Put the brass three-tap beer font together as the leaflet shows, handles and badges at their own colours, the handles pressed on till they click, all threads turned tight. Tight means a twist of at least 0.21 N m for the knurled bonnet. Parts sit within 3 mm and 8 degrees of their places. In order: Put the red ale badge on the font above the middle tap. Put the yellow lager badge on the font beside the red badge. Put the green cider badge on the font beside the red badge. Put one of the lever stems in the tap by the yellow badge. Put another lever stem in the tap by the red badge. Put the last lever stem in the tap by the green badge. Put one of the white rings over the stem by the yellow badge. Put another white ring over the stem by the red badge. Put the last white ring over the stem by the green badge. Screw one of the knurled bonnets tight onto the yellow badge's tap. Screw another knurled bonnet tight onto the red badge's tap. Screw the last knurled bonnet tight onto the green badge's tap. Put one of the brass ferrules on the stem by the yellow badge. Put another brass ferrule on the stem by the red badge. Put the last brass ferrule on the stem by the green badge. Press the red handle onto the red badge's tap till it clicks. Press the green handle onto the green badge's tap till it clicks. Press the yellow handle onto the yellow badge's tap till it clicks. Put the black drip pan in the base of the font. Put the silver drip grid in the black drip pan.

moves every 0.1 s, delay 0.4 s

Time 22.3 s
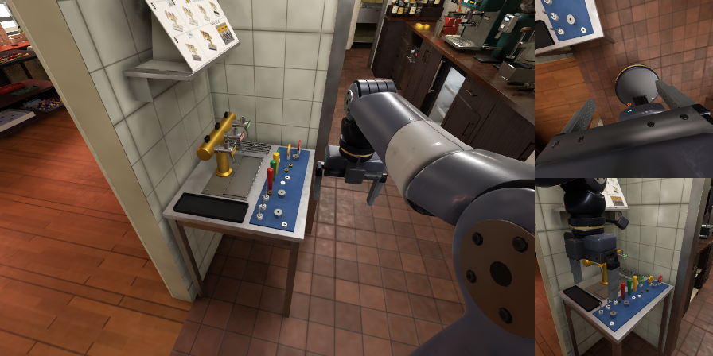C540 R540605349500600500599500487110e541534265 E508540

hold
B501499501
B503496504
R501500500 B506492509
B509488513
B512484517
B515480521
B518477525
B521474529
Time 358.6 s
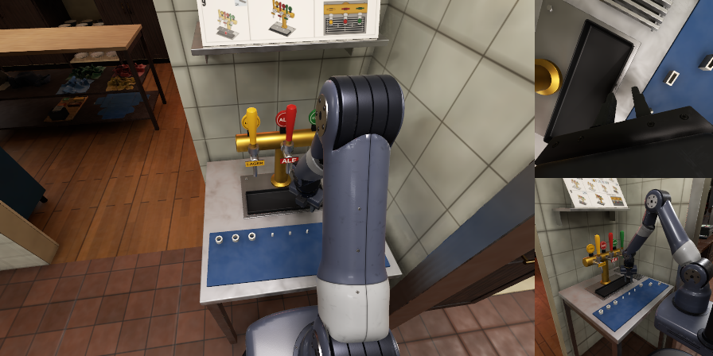C548 R535680375515597518576500435030e530550321 E492547

R544501514499517501500
R541501517499517501500
R536501521499517502500
R527500524499517503500
R518499526499516504500
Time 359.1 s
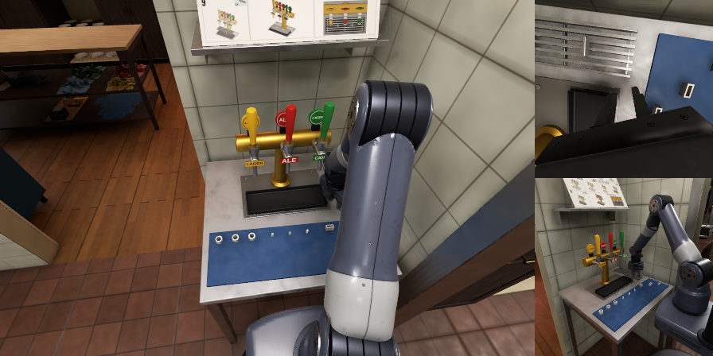C548 R560681381518598511551500414030e542555325 E492547

R505499526500512505500
R497499524500508505500
R495500518500504503500
R497501511
R498500505
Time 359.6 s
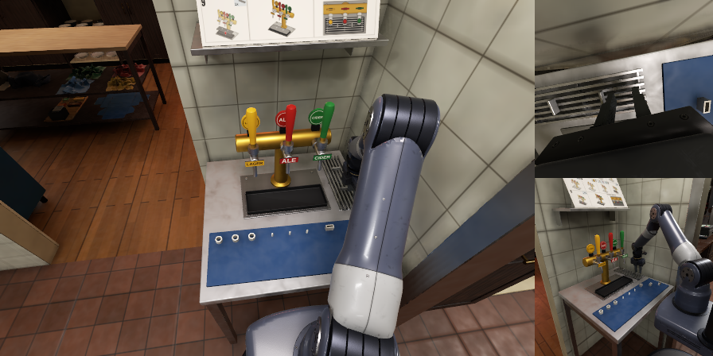C548 R577681393515599503522499402030e552565332 E492547

R499499501500500500500
hold
hold
hold
R497502500
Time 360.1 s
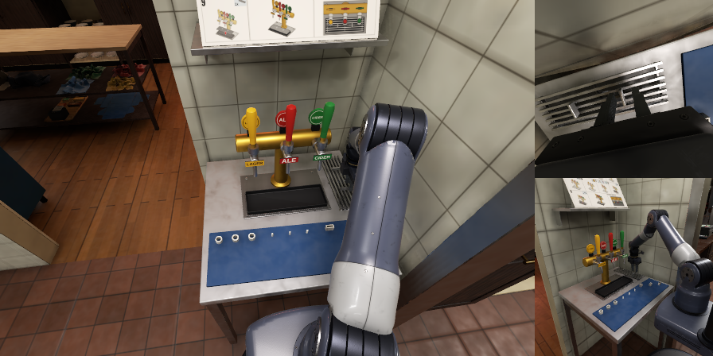C548 R575682402510599501514500401030e552571337 E492547

R493506501
R490511502500500499500
R490514502
R493513500501500499500
R497509499
hold
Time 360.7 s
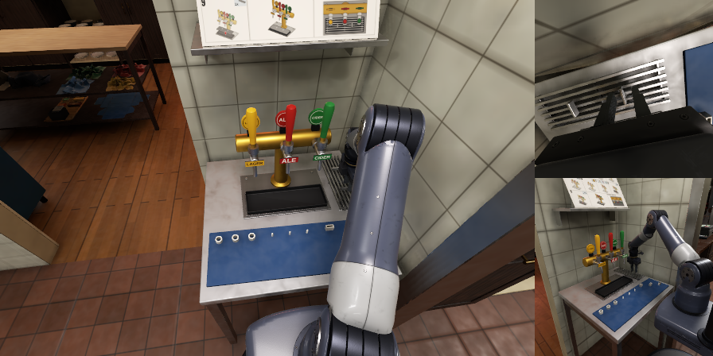C548 R574683402510599501514500401030e552571338 E492547

hold
R500500499500500500470
hold
hold
hold
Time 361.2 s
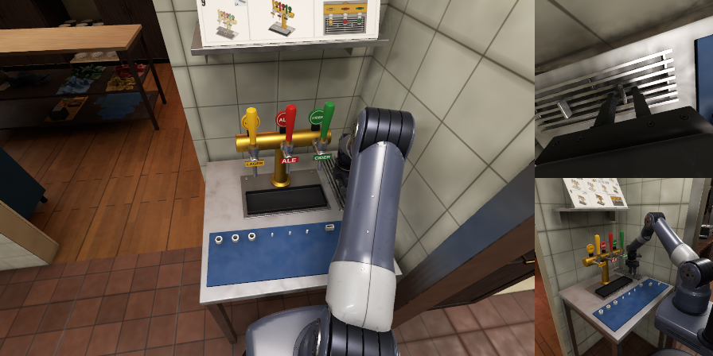C548 R571688403512599502514500401030e550574340 E492547

hold
hold
hold
hold
R501497499
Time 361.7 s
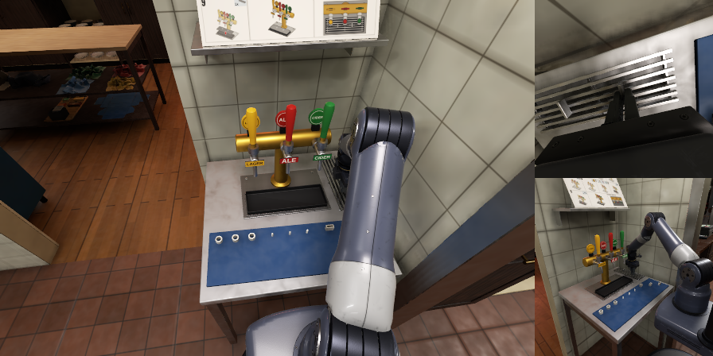C548 R571688403512599502514500401006e550574340 E492547

R503493498
R508486493500499501500
R512482487500497501500
R512484478501494501500
R507488471501492500500
R499488464501489499500
R492487461501485498500
R487487465501483498500
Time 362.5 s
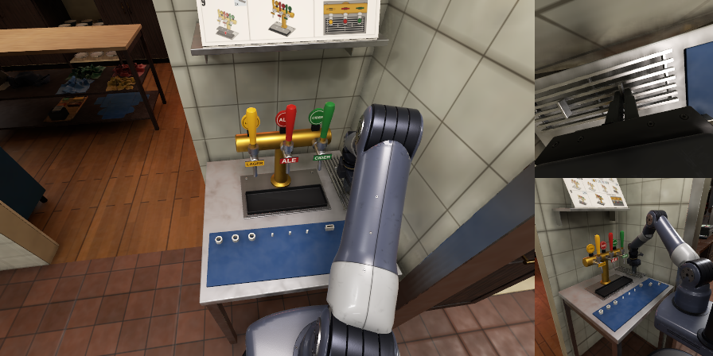C548 R574684400511599501517499401005e552570337 E492547

R484488469501483497500
R484491475502483497500
R483493479502482497500
R482495484502482497500
R481497487502482497500
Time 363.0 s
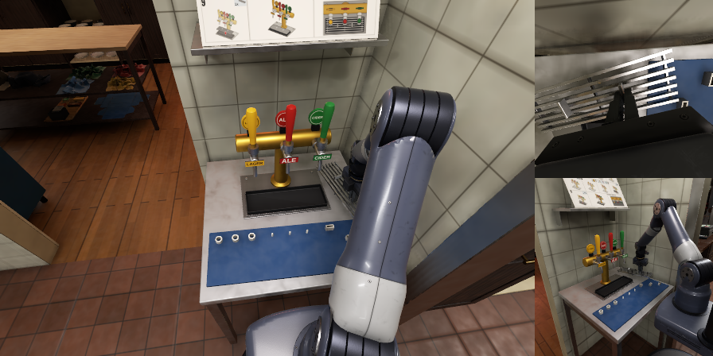C548 R572677380512599506542500409005e549554323 E492547

R481498491503483498500
R480498494503483498500
R479498497503482498500
R479498500504482498500
R479498503504483499500
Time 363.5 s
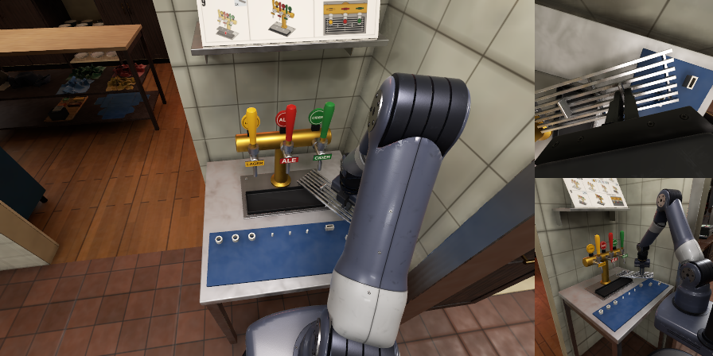C548 R564675371515598513568500427005e545548317 E492547

R478499506503482499500
R478499509503482499500
R478498511504483499500
R477498515504483500500
R476499518503482500500
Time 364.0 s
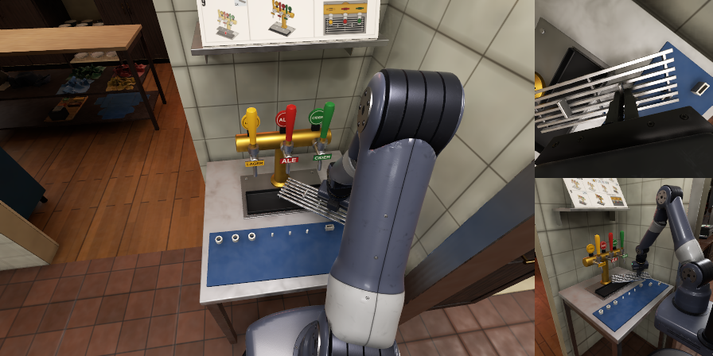C548 R553675370513596523588500453005e540546314 E492547

R476500520503482500500
R477500521503483501500
R479501521503485501500
R482501519502487500500
R487501514502490500500
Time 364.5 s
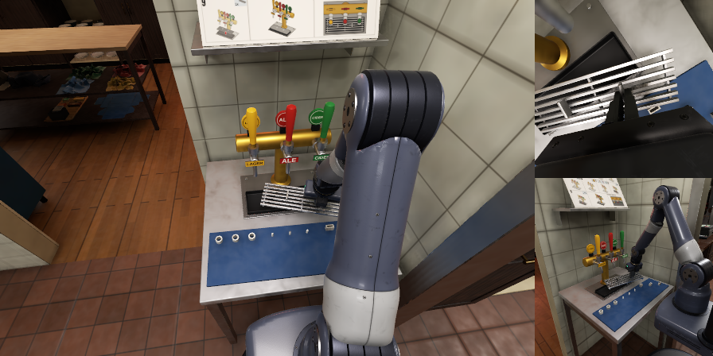C548 R540675378505595532599500485005e535547316 E492547

R491500509501493501500
R496499504
hold
R500499499
hold
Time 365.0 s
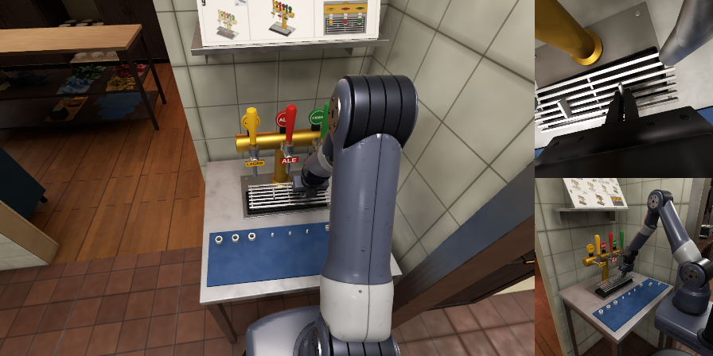C548 R530676388497593535599499512005e532550321 E492547

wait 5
R499500502500499502500
R498502504500499504500
R498504505500500504500
R499504504
R500506501500500502500
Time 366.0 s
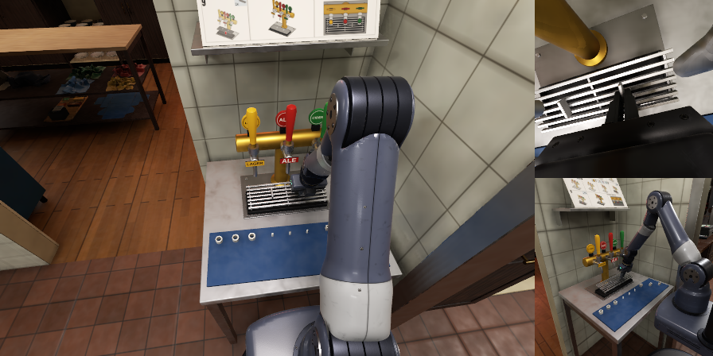C548 R528676389495593535599500514005e532551322 E492547

R501507500
R502505499
R502503498
R502501497
R503501497
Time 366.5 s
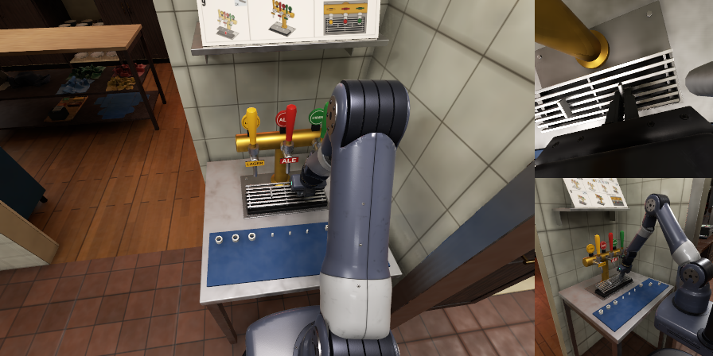C548 R528680391490593535599505515005e533554325 E492547

R502501497500500500500
R501502496501500499500
R500502496501500498500
R500501496
hold
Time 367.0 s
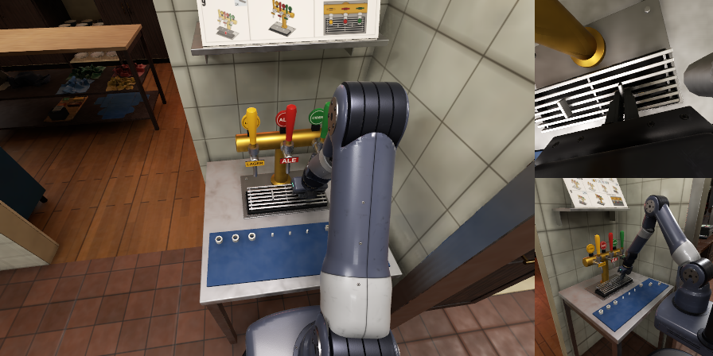C548 R529682391490593535599505515005e534555326 E492547

R501500496499500500500
hold
hold
R501502496499500500508
R501504496
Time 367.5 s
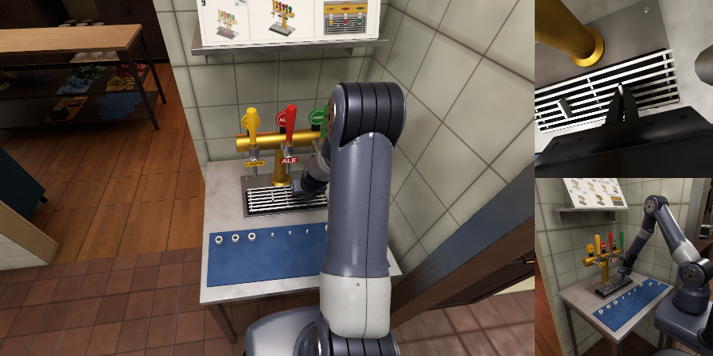C548 R529683390493593537599502515005e533555326 E492547

R501506497
R501505499
R501505500
R501505500
R502503499
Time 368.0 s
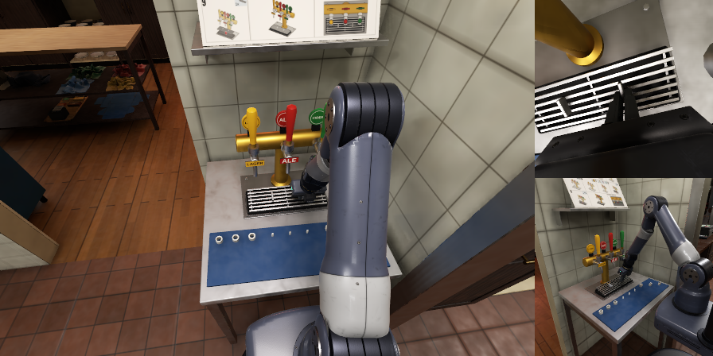C548 R529684390493593536599501515006e533556327 E492547

R502503500
R502501500
R502499500
hold
hold
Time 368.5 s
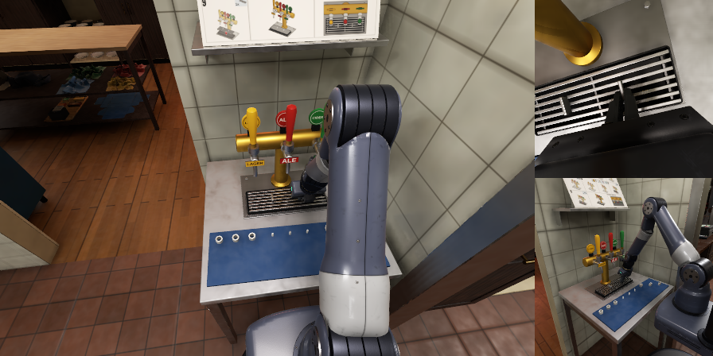C548 R529685391493593536599501515006e533557329 E492547

R500498501
R498498502
R497498501
R498499500500500500516
hold
R500499499
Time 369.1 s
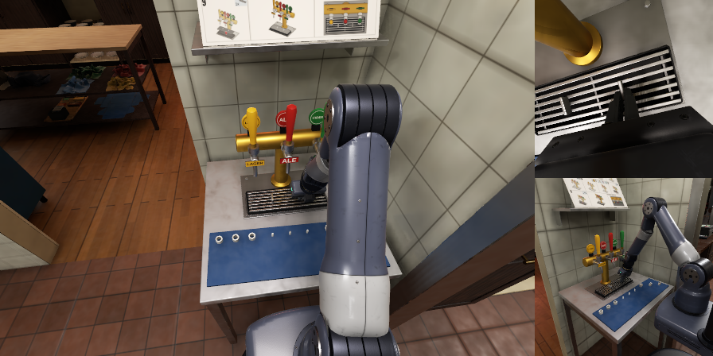C548 R529685391493593536599501515006e533557329 E492547

hold
hold
R500497498
R501493496
R503488487
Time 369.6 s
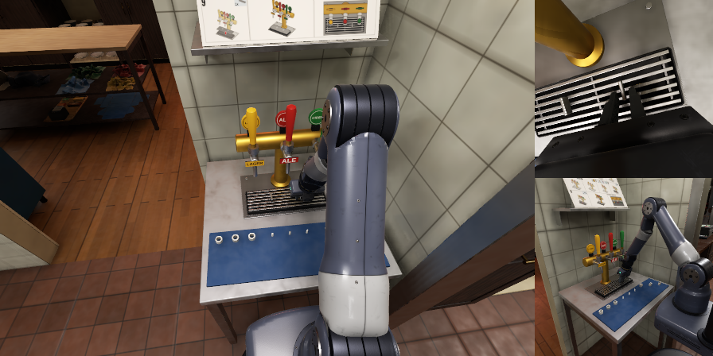C548 R528685391494593536599501515022e532557329 E492547

R506485476500500500518
R511480467
R515477462501500500500
R519474459
R522472457501500500500
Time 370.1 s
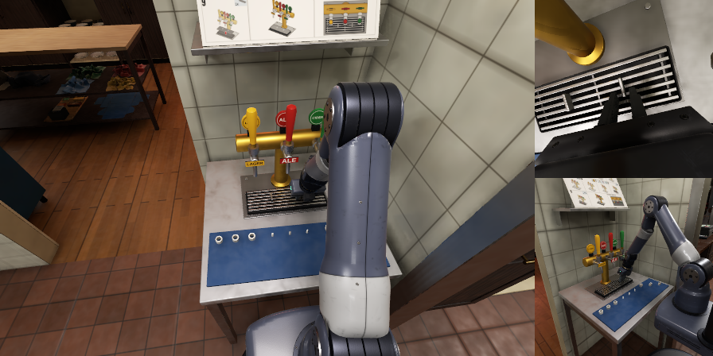C548 R528683389493593535599501515022e533555326 E492547

R522472458501500499500
R521474460501500499500
R516480469
R512486479500500500500
R506494489
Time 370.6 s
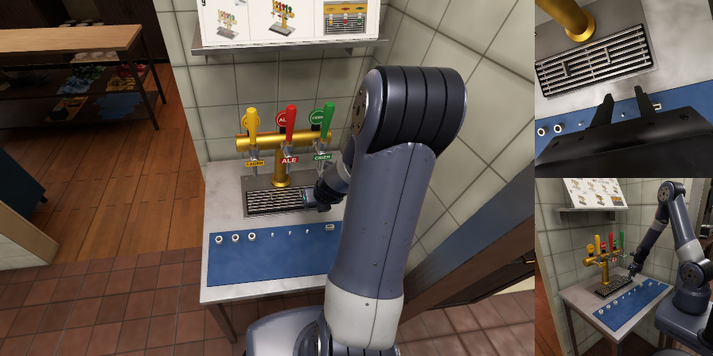C548 R537670369493593537599501515040e537541307 E492547

R502499497500500500500
hold
hold
hold
hold
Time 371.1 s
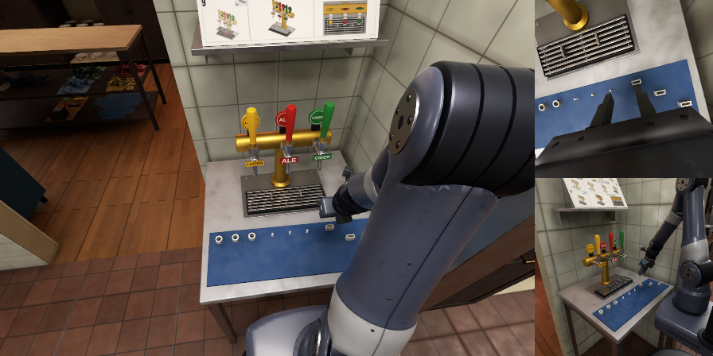C548 R545661355494592538599500515040e539534290 E492547

hold
hold
hold
hold
hold
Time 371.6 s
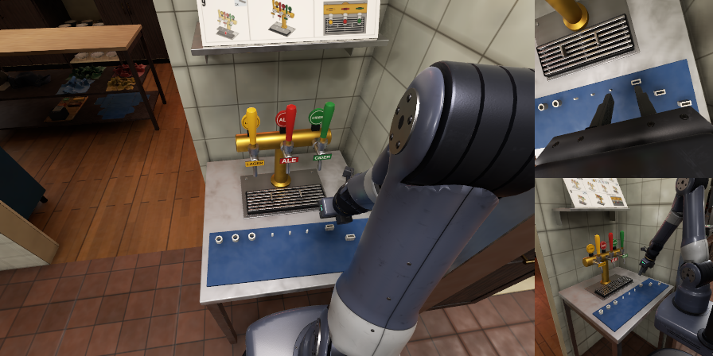C548 R545661355494592538599500515040e539534290 E492547

hold
hold
hold
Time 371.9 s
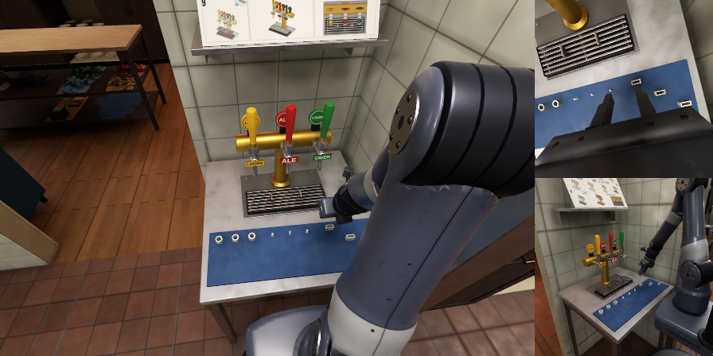C548 R545661355494592538599500515040e539534290 E492547

hold
R500500500
done
